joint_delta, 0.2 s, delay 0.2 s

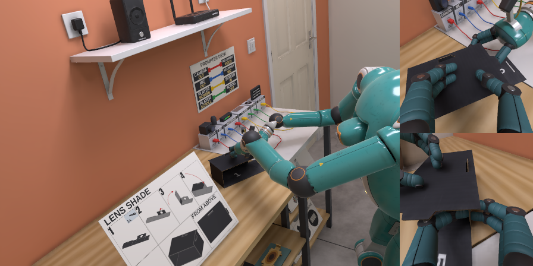R joints 20 45 -6 99 -104 44 -120, 558 -262 43, 68 56 -46, 61 -79 -6, 0, tips 0 -2 127, 12 13 129, -12 13 131. L joints 75 17 -54 74 -113 46 -110, 556 -189 102, 28 -74 -62, -96 -23 -15, 34, tips 0 26 145, 12 -25 146, -12 -27 146. Torso joints 470. Base. Camera 389 1122 808, 22 -89 -40, -97 -17 -17

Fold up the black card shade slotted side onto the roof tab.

R502502503500506503501500t500498500i500502500m500502500 L503495497487504502494502t500504501i500500500m500502502 T499 B500500500
